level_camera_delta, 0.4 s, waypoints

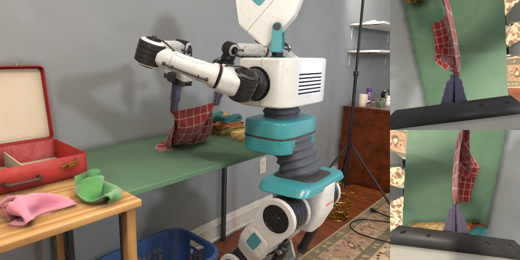R 102 204 1630, -23 96 15, -65 -26 71, 2. L -90 205 1454, -14 96 24, 66 27 -70, 2. Base. Camera 421, 0 20 98, 100 0 0

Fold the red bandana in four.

R522524477495500496498 L521523476495500496498
